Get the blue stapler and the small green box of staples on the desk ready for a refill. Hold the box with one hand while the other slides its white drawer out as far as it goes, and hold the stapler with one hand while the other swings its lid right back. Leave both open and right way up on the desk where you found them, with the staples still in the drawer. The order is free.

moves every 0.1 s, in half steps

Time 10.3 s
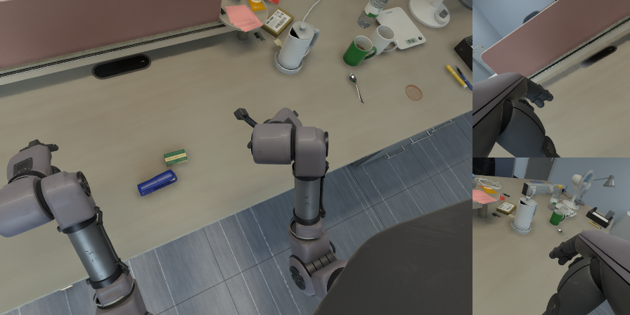C566 R548661337489597521573493569096t515488623i526605624m505606625r484606622l460602603e573668256 L430669305503599512551509414096t515512623i526395624m505394625r484394622l460398603e482663222

hold
B495500498
B482501492
B468501486
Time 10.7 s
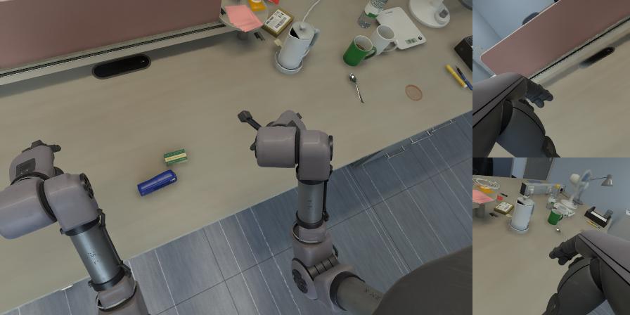C566 R551661334490597522574493567096t515488623i526605624m505606625r484606622l460602603e575668254 L432669304503599513549509414096t515512623i526395624m505394625r484394622l460398603e483663220

B461502483
B466501485
B480501491
hold
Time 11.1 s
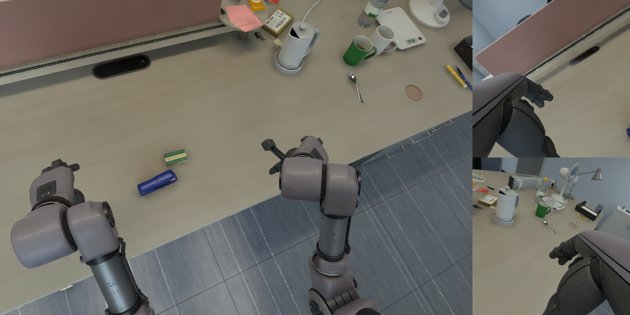C566 R562662321490597522576493565096t515488623i526605624m505606625r484606622l460602603e582668240 L442670295504599512546509412096t515512623i526395624m505394625r484394622l460398603e489663210

hold
hold
hold
hold
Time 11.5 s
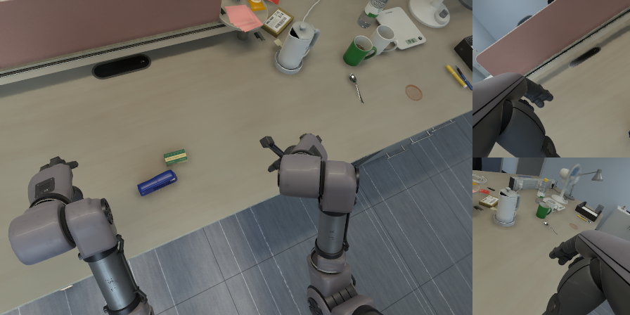C566 R561661322490597522576493565096t515488623i526605624m505606625r484606622l460602603e582668240 L441669296504599512546509412096t515512623i526395624m505394625r484394622l460398603e489663210

hold
hold
Lm500503500
Lm500520498r501513501l501503502
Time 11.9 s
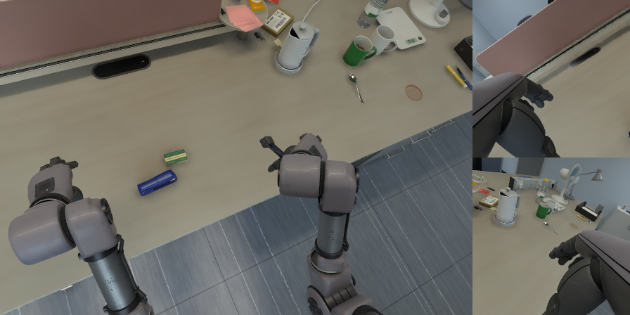C566 R561661322490597522576493565096t515488623i526605624m505606625r484606622l460602603e582668240 L441669296504599512546509412096t515512623i526395624m505396625r484394622l460398603e489663210

Lm500547483r503539494l505524506
Li500501500m500556459r505560468l511555493
Lm500539454r504551451l512560464
Lm500515467r501525453l507537452
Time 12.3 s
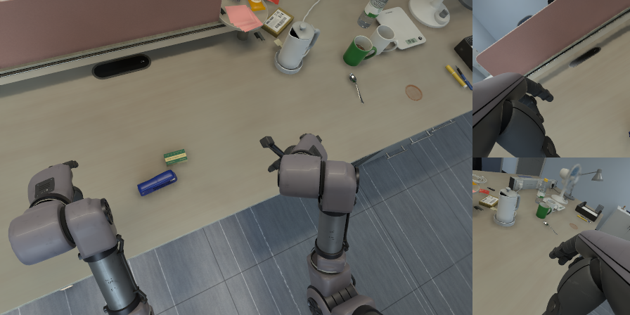C566 R561661322490597522576493565096t515488623i526605624m505606625r484606622l460602603e582668240 L441669296504599512546509412072t515512623i526396625m505455582r489459583l473461584e489663210

Lr500505474l501509465
Ll500499489
Ll500499496
Rm500497500
Rm500480498r501487501l501497502
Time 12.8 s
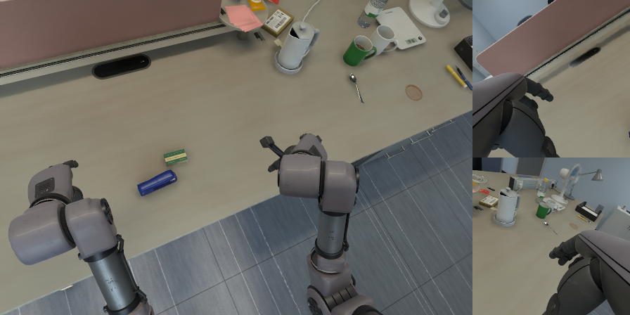C566 R561661322490597522576493565096t515488623i526605624m505604625r484606622l460602603e582668240 L441669296504599512546509412071t515512623i526396624m505456574r489460567l473463560e489663210

Rm500453483r503461494l505476506
Ri500499500m500444459r505440468l511445493
Rm500461454r504450451l512440464
Rm500485467r501476453l507463452
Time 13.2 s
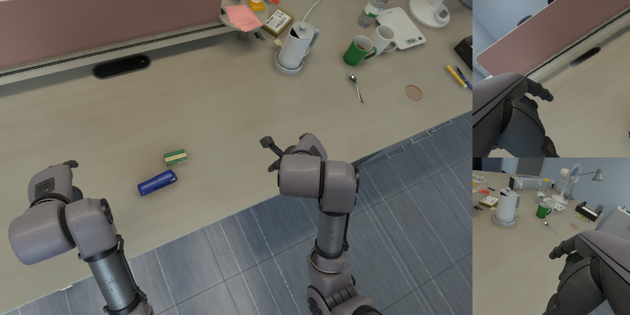C566 R561661322490597522576493565072t515488623i526604625m505545582r489541583l473539584e582668240 L441669296504599512546509412071t515512623i526396624m505456574r489460567l473463560e489663210

Ri500501500r500495474l501491465
Rr500500491l500501488
Rt500501500i500497501r500500497l500501496 Lt500499500i500502501
R500490522513500498500t500504501i499491501r500500499 L503500505501500497500t500496501i499508501
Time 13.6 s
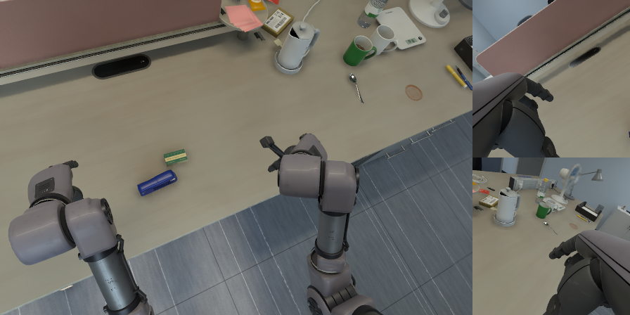C566 R561661323491597523576492565070t515489623i526603625m505544574r489540566l473537561e582668240 L441669296504599512546509412070t515511623i526396625m505456574r489460567l473463560e489663210

R501476555527500496500t500507501i499489501 L507502510500500496500t500493501i499512501
R495462580539498494500t500509501i499489500 L510502515501500493500t500491501i499512500
R492448596552496492500t500510501i499490500 L514500520503500492500t500490501i499510500
R485440597556494492500t500511500i499489500 L514502520502500490500t500489500i499510500
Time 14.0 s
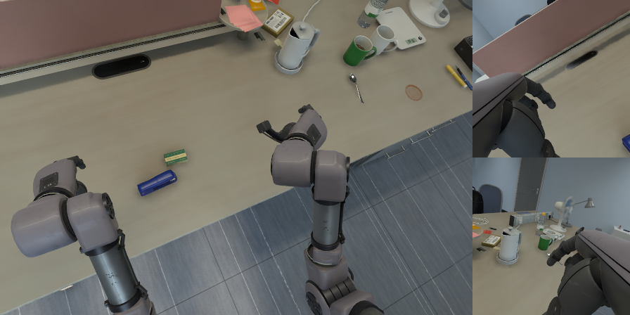C566 R560652341495586551574469560052t515499625i524588626m505544574r489540566l473537560e581666243 L444670300509599513547508412051t515501625i524412626m505456574r489460567l473463560e489662212

R481436588556490492500t500511500i500495500 L514504520502500490500t500489500i500505500
R471430581556486492500t500510500i500496500 L514502520502500490500t500490500i500504500
R465428573556484492500t500504500i500494500 L514502520504500489500t500495500i500506500m500500499r500500499
R455428562556480492500t500499500i500500499 L514502520504500489500t500501500i500501500m500500499
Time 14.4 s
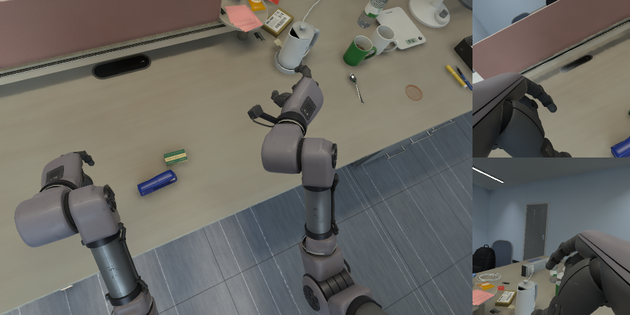C566 R554636359493561579566443550038t515510625i524581626m505544574r489540566l473537560e579664246 L447670304517598515547505412037t515490625i524419626m505456574r489460566l473463560e489661214

R447432551552476492500t500501500i500499500 L514502520502500490500t500499500i500501500m500501500
R438434542552470492500t500505500i500494500m500500499 L514502520502500490500t500495500i500506500m500501500
R431436532549468491500t500498500i500499501m500499500 L515502522502500490500t500502500i500500499m500500501
R425444519547464490500t499500500i500501500m500499500 L514502520502500490500t499500500i500499500
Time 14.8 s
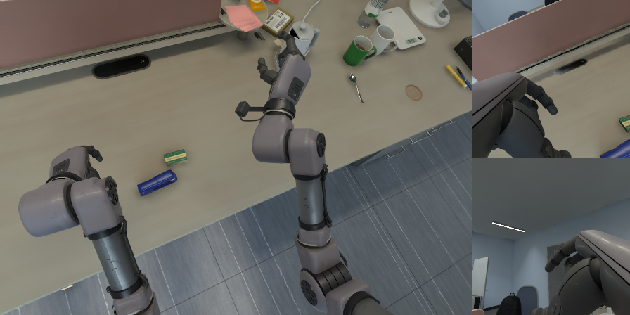C566 R540622368478531592552423538036t515510625i523579626m505543574r489540566l473537560e577662249 L451671308524596516548503412036t515490625i523421625m505457574r489460566l473463560e489659216

R418450510544460489500t499500500m500500501 L514502520503500492500t500501500
R415458500539458489500t500502500m500501500 L514504520502500490500t500498500
R412466490537456488500 L514504520504500489500
R412478479534454488500 L512502519502500490500
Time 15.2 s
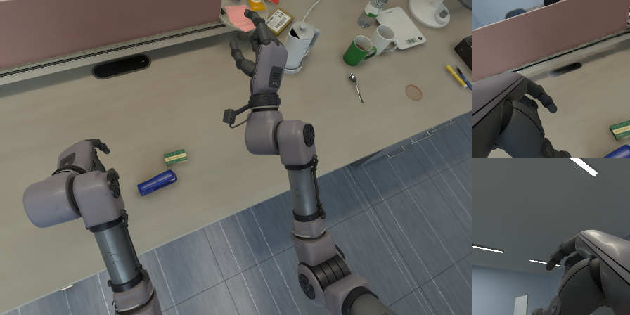C566 R521613367452509587534410528037t515511625i524581626m505544574r489540566l473537560e575660252 L454671312530594517548501412036t515489625i524419626m505457575r489460566l473463560e489658218

R412484470531454487500 L514502520502500490500
R416496466527450487500e487490511 L515502522502500490500
R424512464519446488500e495488513 L514502520503500492500
R432532467505444488500 L514502520503500492500
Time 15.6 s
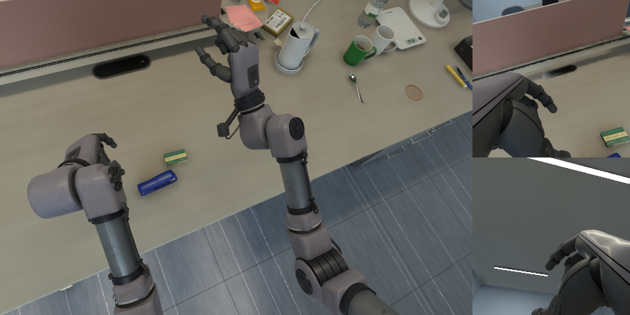C566 R503613359424502565517404522037t515511625i524581626m505544574r489540566l473537560e573658254 L457672317536591518548499412036t515489625i524419626m505457575r489460566l473463560e489656220

R446546471493446486500 L514502520504500489500
R457558477480450483500 L514504520504500489500
R466568481472454480500 L513504518502500490500
R478572487464462478500 L516502519502500490500
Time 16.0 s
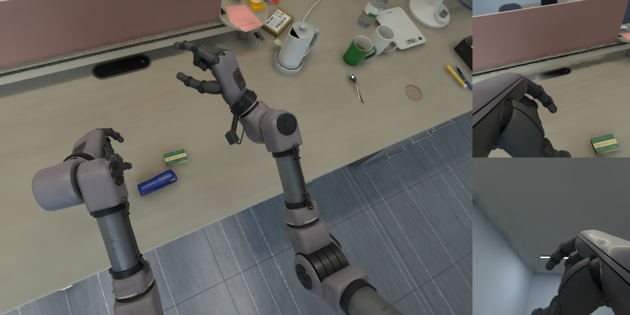C566 R493627353408520534494408539037t515511625i524581626m505544574r489540566l473537560e572656256 L460672321543588520547497412036t515489625i524419626m505457575r489460566l473463560e488655222

R486574489459468476500 L515502522502500490500
R494574492456476475500 L514502520502500490500
R499576494454480474500 L514502520502500490500
R506572495452486475500 L514504520502500490500
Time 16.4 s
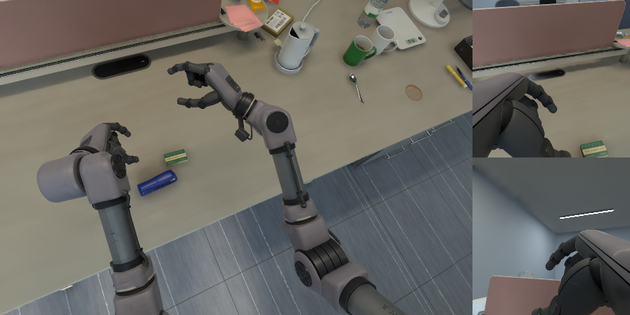C566 R492644350410543507471428563037t515511625i524581626m505544574r489540566l473537560e572655258 L464673325549584521547494412036t515489625i524419626m505457575r489460566l473463560e488653224

R513570498451492473500 L514502520504500491500
R519568497451498473500 L514504520503498492500
R524566499451502473500 L514504520502498490500
R527562500451508473500 L514504520502500490500
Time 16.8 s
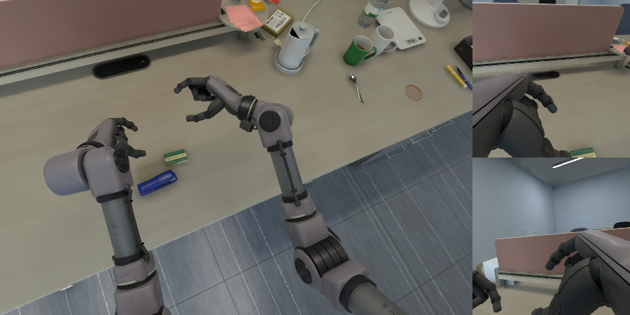C566 R497659349420558487459462583037t515511625i524581626m505544574r489540566l473537560e571654259 L467673330555580522547492412036t515489625i524419626m505457575r489460566l473463560e488651226

R530560503451512473500 L514502520502500490500
R535556503454518474500 L514502520502500490500
R539554503455520473500 L514504520502500490500
R534544501463520476500 L512502516503500492500
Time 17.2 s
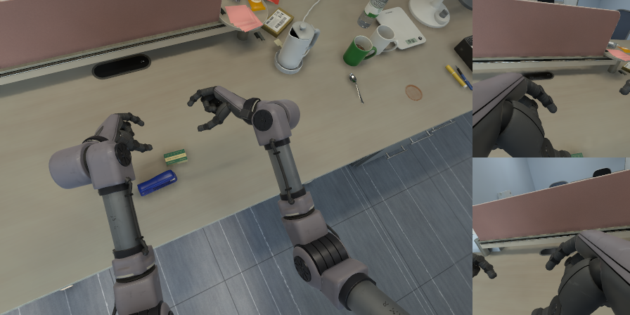C566 R505671349429566476468500595037t515511625i524581626m505544574r489540566l473537560e571653260 L471674334561576523546490412036t515489625i524419626m505457575r489460566l473463560e487649228

R528530502473518482500 L509500513502500495500
R516516501484510490500
L502500504501500497500
R501500502499500498500 L500502500
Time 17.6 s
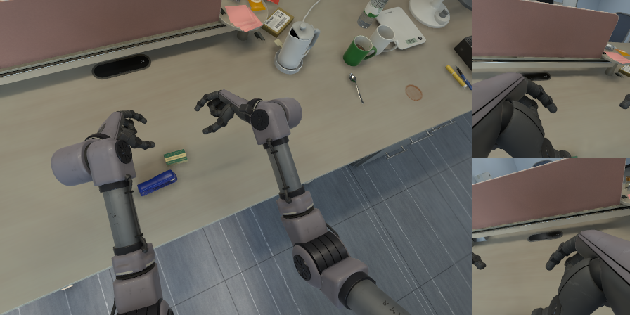C566 R508674349431568474474511596037t515511625i524581626m505544574r489540566l473537560e570652261 L472674336563574524546490412036t515489625i524419626m505457575r489460566l473463560e487648229

hold
R500500500
hold
R500502500 L500502500
R500508500e500510500 L500510500e502510499
R500522500e500524500 L500522500e502524499
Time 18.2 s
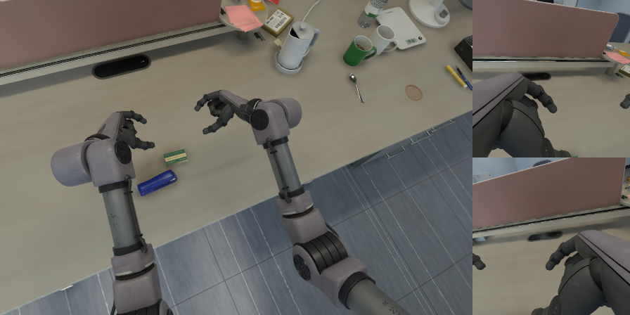C566 R508675350432568474474511596037t515511625i524581626m505544574r489540566l473537560e570653261 L471675335563574524546490412036t515489625i524419626m505457575r489460566l473463560e486649229

R499538498e499538498 L502538499e502538499
R499550498e499544498 L502548499e502544499
R500556500e501546497 L500556500e501546497
R500548500e500544500 L500550500e500544500
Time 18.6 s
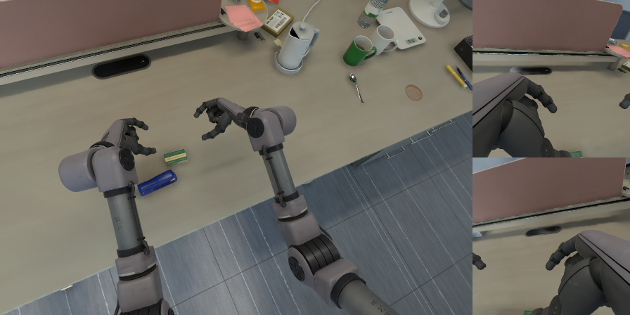C566 R508685349432568474474511596037t515511625i524581626m505544574r489540566l473537560e570661261 L472684335563574524546490412036t515489625i524419626m505457575r489460566l473463560e487657229

R500542500e500544500 L500544500e502544499
R500542500e500542500 L500542500e502544499
R500542500e500542500 L500542500e500542500
R500542500e500542500 L500542500e500542500
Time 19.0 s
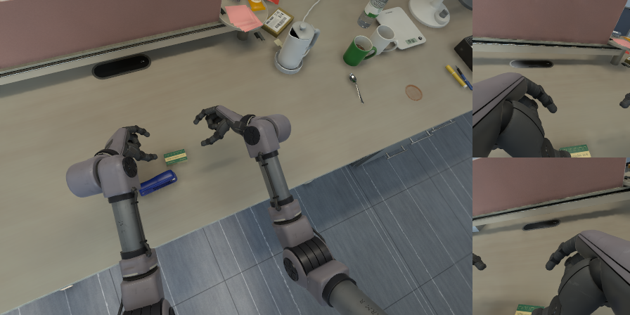C566 R508694349432568474474511596037t515511625i524581626m505544574r489540566l473537560e570671261 L472694335563574524546490412036t515489625i524419626m505457575r489460566l473463560e487667229

R500542500e500542500 L498540501e500542500
R500542500e500542500 L498540501e500542500
R500542500e500542500 L500540500e502544499
R500534500e498542501 L500536500e503542501
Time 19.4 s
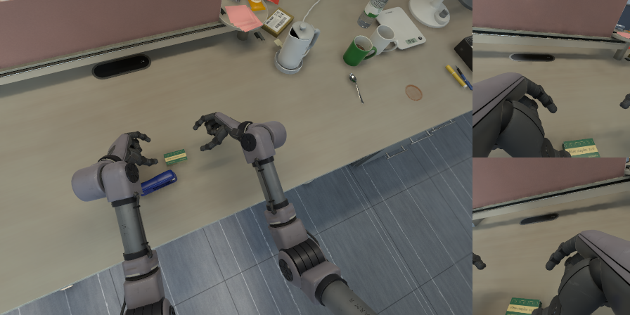C566 R508703349432568474474511596037t515511625i524581626m505544574r489540566l473537560e570680261 L471703335563574524546490412036t515489625i524419626m505457575r489460566l473463560e486675229

R500522500e498534501 L500524500e503536501
hold
hold
hold
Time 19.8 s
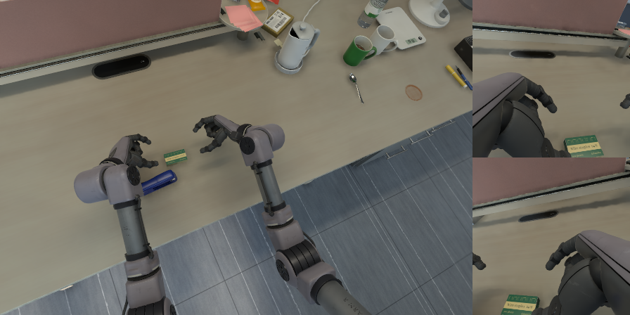C566 R508705349432568474474511596037t515511625i524581626m505544574r489540566l473537560e570684261 L471705335563574524546490412036t515489625i524419626m505457575r489460566l473463560e487680229

hold
hold
R486518494501500497500t500501500i500498500 L506508504t500499500i500502500
R470536488503502492500t500502500i500497500 L511514508t500499500i500501500
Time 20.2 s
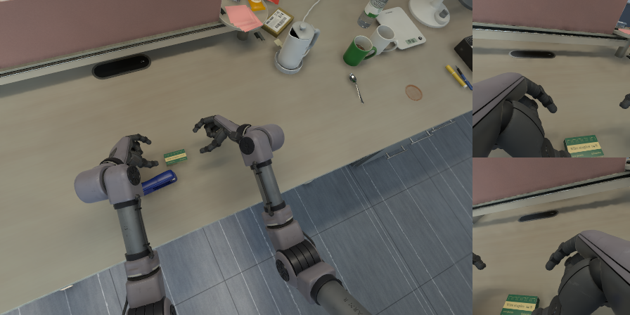C566 R507707349432569474474511596036t515511625i524581626m505544574r489540566l473537560e569684260 L472706336563574524546490412036t515489625i524419626m505457575r489460566l473463560e487680229

R454548480503502492500t500510499i499489499m500500498r500500498l500500498 L514518511t500492499i499509499m500500498r500500499l500500499
R451554478504502491500t500502500i500499500m500499500r500499500l500501500 L512518512501500502500t500500499i500501500m500500499r500500501l500499500
R457562481503502492500r500500501l500500501 L517520512t500500499i500501500r500500501l500500501
R464568486503502492500m500500501r500500501l500500501 L518520513t500501500i500497500m500500501l500500501
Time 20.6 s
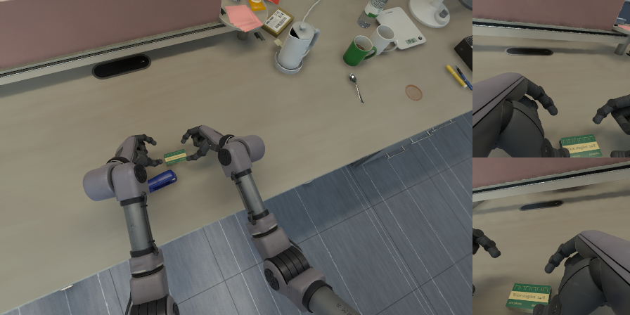C566 R498718345436573476476510596030t515515624i523577626m505543574r489540566l473538559e562684256 L475710338562574524546490412031t515486624i523423626m505457573r489460566l473462560e488679230

R480554492 L514516511500502500500i500499500
R491532496 L508508507
R497514499
L500502500
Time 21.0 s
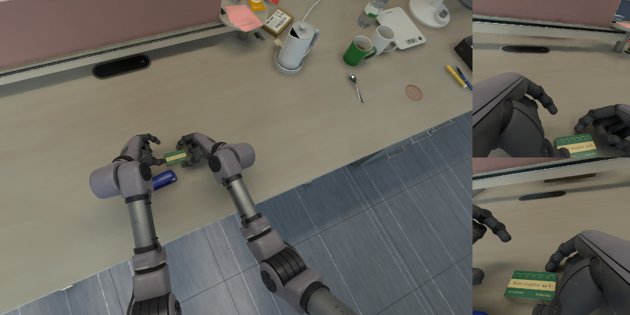C566 R495726344438575477477510597032t515514625i523579626m505544574r489540566l473538560e560683255 L477712340563574523545490411031t515485624i523422626m505457574r489460566l473462560e489678231

hold
hold
Rt500503500i500498500
Rt500506500i499495500
Rt500506500
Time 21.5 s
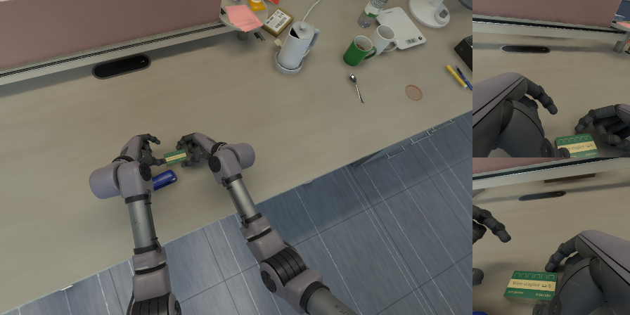C566 R495726344437575477477510597029t515516625i523577626m505544574r489540566l473538560e560683255 L477712340563574523545490411031t515485624i523422626m505457574r489460566l473462560e489678231

Rt500505500i499495500
Rt500505500i500495500
Ri500495500
Rt500505500i500495500
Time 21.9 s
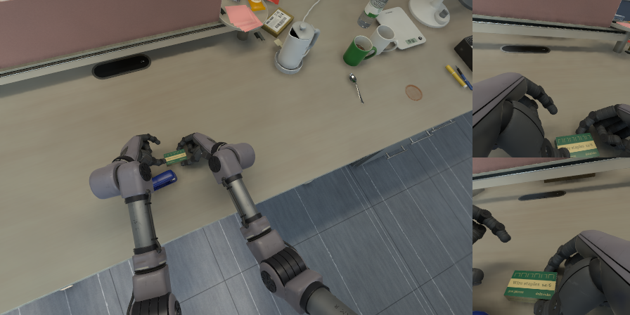C566 R495726344437575477477510597022t515521625i523571626m505544574r489540566l473538560e560683255 L477712339563574523545490411031t515485624i523422626m505456574r489460566l473462560e489678231

Rt500504499i500496499
Rt500512497i499489497m500500498r500500498l500500498
Rt501518495i499484495m500500497r500500497
Rt500512498i499491498m500500497r500500497l500500497 L501500502
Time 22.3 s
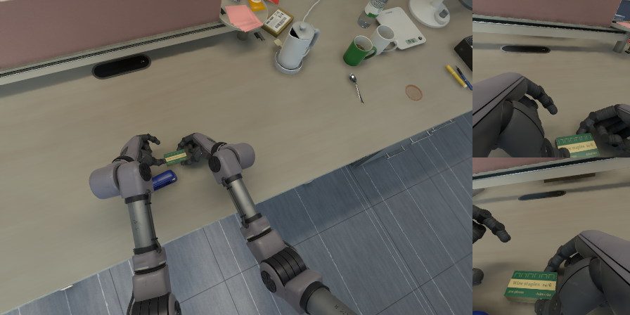C566 R495726344438575477477510597019t515523624i522569625m505544572r489540564l473538558e560683255 L477712339563574523545490411031t515485624i523422626m505457574r489460566l473462560e489678231

R499498503500502500500t500513497i499489497m500500497r500500497 L507506505
R498496505t501514497i499487497m500500497r500500497l500500498 L512512510
R497496508500504500500t501512497i499489497m500500497r500500497l500500498 L518518513500502500500
R496498511501504502500t502508499i499493499m500500497r500500497l500500498 L517520516
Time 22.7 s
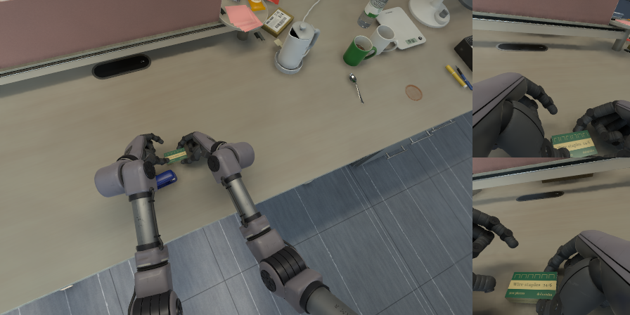C566 R495726345437575478479510597019t514523624i523570625m505544568r489540560l473538555e560683256 L480715342563574523544490411031t515485624i523422626m505456574r489460566l473462560e489676232

R495498512501506502500m500500497r500501497l500500498 L517518516500502500500
R497500513500506500500t503508499i499492498m500500497r500501497l500501498 L515520513
R497504508m500500497l500501498 L513530509
R498504505500502500500 L509542504
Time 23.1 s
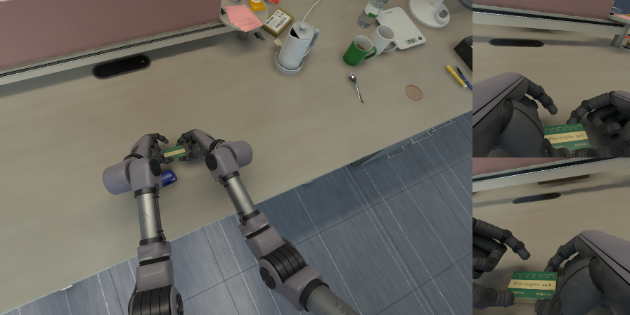C566 R494726347436574480482510598019t515523624i523570625m505544565r488541557l473539553e559681257 L483721344563574522543490410031t515485624i523422626m505456574r489460566l473462560e489673235

R499504503500502500500m500501498r500501499l500501498 L507540501
L504528500
R500500500 L503514501
Rt500510498i499490498r500501499l500501500
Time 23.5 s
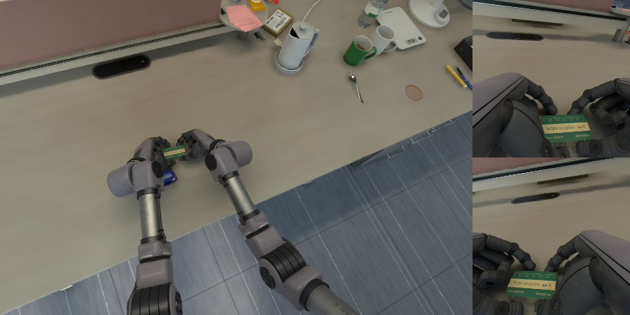C566 R494726348436574481482510598020t516522624i523570625m505545563r488542556l472539551e559681257 L483726344563574522543490410031t515485624i523422626m505456574r489460566l473462560e489672236

Rt500508498i499492498l500501500
hold
Rt501506499i500494499 L500500500t500498500i500502500
Rt501502500i500498500 Lt500495500i500505500
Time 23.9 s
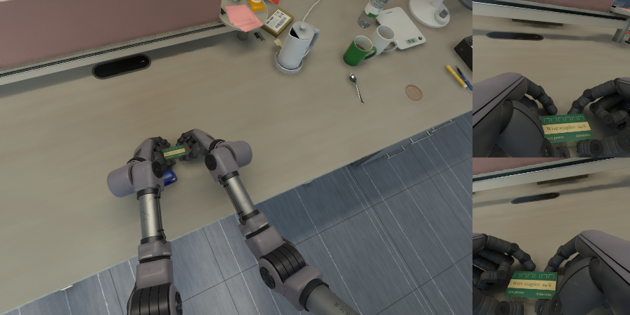C566 R494726348436574481482510598020t515522624i523570625m505545563r488543555l472540551e559681257 L483726344563574522544490411030t515484624i523423626m505456574r489460566l473462560e489672236

Rt500500501i500501500
Rt500499500 Lt500496500i500505500
Ri500501500 Lt500497500i500505500
Rt500499500i500501500 Lt500497500i500505500
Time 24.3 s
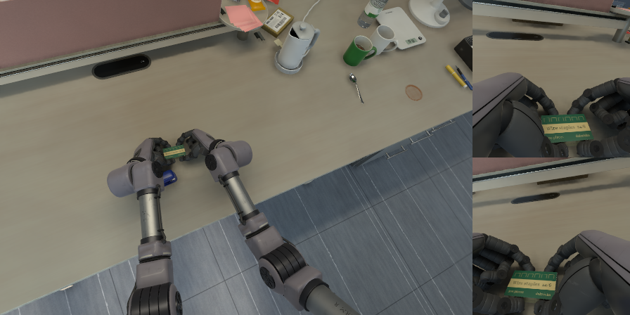C566 R494726348436574481482510598023t515521624i523572626m505545563r488543555l472540551e559681257 L483726344563574522544490411022t515480624i523429626m505456574r489460566l473462560e489672236

Rt500497500i500503500 Lt500497500i500505500
Rt500493500i501507500m500499503r500499503l500499502 Li500504499l500500499
Rt500492500i501509500m500499507r500497506l501498505 Lt500490498i499511497m500500498r500500497l500500498
Rt500495500i501509500m500498507r500497507l501498506 Lt502482496i499517495m500500497l500500497
